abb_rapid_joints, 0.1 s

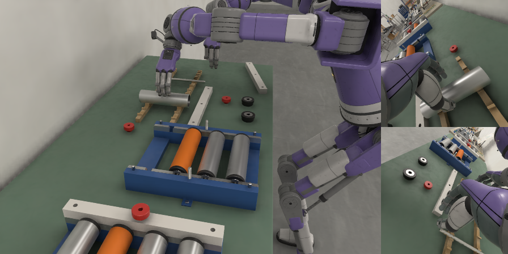R joints 130 53 -107 107 -61 52 132, 465 -111 904, 0 -1 -100, 0 100 -1, 18, tips 15 30 124, 24 63 125, 7 63 125, -10 40 66. L joints 123 9 -106 60 76 -105 139, 610 119 879, 0 0 -100, -1 -100 0, 55, tips 15 -12 125, 21 -81 125, 4 -81 125, -12 -82 121. Torso joints 366. Base. Camera 303 1131 1345, 18 -84 -51, -98 -21 1
T_ROB_R: MoveAbsJ [129.8,52.6,-106.8,107.0,-60.7,51.6,131.6], vmax, fine, tool0;
T_ROB_R: g_MoveTo 18.3;
T_ROB_R: Set_thumb [15.5,30.1,124.0];
T_ROB_R: Set_index [23.6,63.5,125.1];
T_ROB_R: Set_middle [6.8,63.2,125.3];
T_ROB_R: Set_ring [-9.8,40.5,65.5];
T_ROB_L: MoveAbsJ [123.1,8.8,-106.2,60.3,75.9,-105.5,138.7], vmax, fine, tool0;
T_ROB_L: g_MoveTo 54.7;
T_ROB_L: Set_thumb [15.2,-11.7,124.6];
T_ROB_L: Set_index [21.4,-81.3,125.3];
T_ROB_L: Set_middle [4.3,-81.5,125.3];
T_ROB_L: Set_ring [-12.1,-82.2,121.2];
Set_torso [366.5];
Set_base [0.0,0.0,0.0];

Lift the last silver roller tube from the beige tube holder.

T_ROB_R: g_MoveTo 18.4;
T_ROB_R: Set_thumb [15.4,29.1,124.5];
T_ROB_R: Set_ring [-9.8,40.5,65.6];
T_ROB_L: MoveAbsJ [121.2,8.5,-106.5,59.4,74.8,-104.1,139.1], vmax, fine, tool0;
T_ROB_L: g_MoveTo 54.8;
T_ROB_L: Set_thumb [15.3,-11.7,124.6];
T_ROB_L: Set_index [21.4,-81.5,125.3];
T_ROB_L: Set_middle [4.3,-81.6,125.3];
T_ROB_L: Set_ring [-12.1,-82.0,121.2];
Set_base [0.0,0.2,0.0];
